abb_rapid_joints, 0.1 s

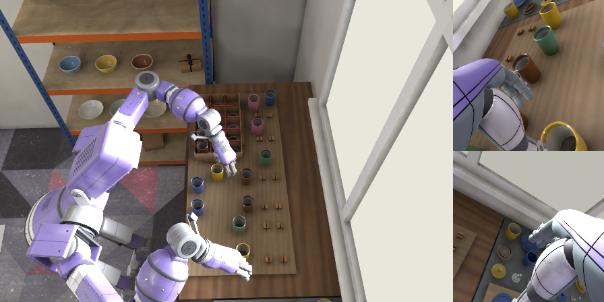R joints 131 43 -63 98 -107 101 -131, 555 -174 357, 0 0 -100, 100 0 0, 96, tips 15 -12 123, 21 106 124, 4 106 125, -13 107 122. L joints 141 84 -116 113 101 -49 -19, 466 304 114, 0 1 -100, -73 69 1, 62, tips 15 -8 125, 24 -85 126, 6 -85 126, -10 -40 65. Torso joints 385. Base. Camera 632 -547 1506, -10 55 -83, 99 15 -2
T_ROB_R: MoveAbsJ [131.5,42.8,-63.1,97.9,-107.2,101.0,-130.9], vmax, fine, tool0;
T_ROB_R: g_MoveTo 96.0;
T_ROB_R: Set_thumb [14.9,-12.0,123.1];
T_ROB_R: Set_index [21.1,105.6,124.2];
T_ROB_R: Set_middle [3.9,106.3,125.3];
T_ROB_R: Set_ring [-12.6,106.7,121.6];
T_ROB_L: MoveAbsJ [140.9,83.5,-115.9,113.3,101.1,-49.3,-18.7], vmax, fine, tool0;
T_ROB_L: g_MoveTo 62.3;
T_ROB_L: Set_thumb [14.8,-8.1,124.6];
T_ROB_L: Set_index [24.2,-85.5,125.5];
T_ROB_L: Set_middle [6.0,-85.3,125.6];
T_ROB_L: Set_ring [-10.0,-40.4,65.3];
Set_torso [385.2];
Set_base [0.0,0.0,0.0];

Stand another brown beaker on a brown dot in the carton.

T_ROB_R: MoveAbsJ [131.7,42.5,-62.5,97.5,-107.2,101.6,-131.2], vmax, fine, tool0;
T_ROB_L: MoveAbsJ [144.2,73.0,-121.8,109.0,103.3,-43.6,-15.9], vmax, fine, tool0;
T_ROB_L: g_MoveTo 62.7;
T_ROB_L: Set_thumb [14.9,-8.1,124.6];
T_ROB_L: Set_index [24.2,-85.6,125.5];
T_ROB_L: Set_middle [6.0,-85.5,125.6];
T_ROB_L: Set_ring [-10.0,-40.3,66.1];
Set_torso [381.9];
Set_base [0.0,-0.1,0.0];
